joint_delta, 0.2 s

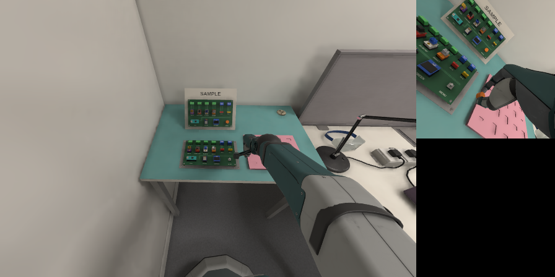R joints -79 25 98 18 -4, 160 607 68, 5 4 -100, 13 99 4, 5, tips 15 32 125, 16 61 126, 7 44 67. Torso joints 477. Base. Head 83 49. Camera -53 250 605, 8 65 -76, 99 -11 0

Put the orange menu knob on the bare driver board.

R501501500500500495t501505499i501495499m500500500 B459500500 E500500
